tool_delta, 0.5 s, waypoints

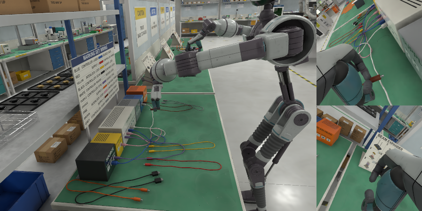R 272 365 1837, 0 100 0, -95 0 30, 10, tips 25 36 133, 26 80 135, 9 54 93. L -46 620 1333, 0 100 1, -3 -1 100, 0, tips 24 -46 133, 28 -67 136, 9 -56 82. Base. Camera 675, -2 40 92, 100 5 0

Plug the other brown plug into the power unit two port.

R500500500500500500499t500500501i500500500m499501500 L526502505500503502501t501497499i501503499m500500500 B500500500
